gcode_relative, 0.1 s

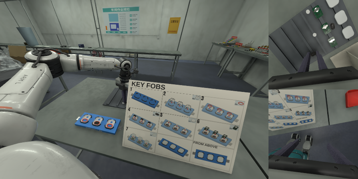R 300 -200 1072, 0 0 -100, 0 -100 0, 128. L 504 329 850, 0 0 -100, -9 -100 0, 27. Base. Camera 145 47 1264, 70 44 -57, 53 -85 0

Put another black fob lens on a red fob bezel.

T2 G91 G1 X-7.3 Y3.2 Z9.0 A0.0 B0.0 C0.0 S25.1
